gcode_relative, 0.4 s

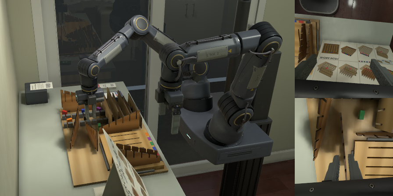R 579 -89 145, 0 1 -100, -99 -10 0, 17. L 388 331 346, 0 0 -100, 0 100 0, 110. Base. Camera 780 1313 987, -27 -84 -47, -96 29 4

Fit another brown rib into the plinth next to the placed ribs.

T1 G91 G1 X-0.4 Y0.1 Z-49.1
